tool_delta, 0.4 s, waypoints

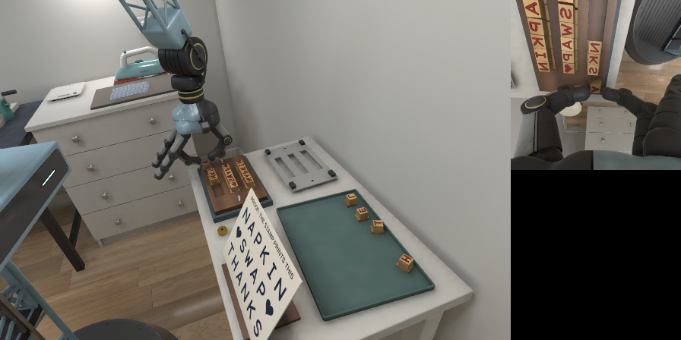R -191 446 715, -3 100 -2, -93 -4 -36, 18, tips 0 -22 158, 30 125 157, 0 20 160, -30 125 157. Base. Camera 502, -7 57 82, 99 12 0

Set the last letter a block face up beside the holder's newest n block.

R501500506500500500492t500505500i500500500m500495500r500500500 B500500500
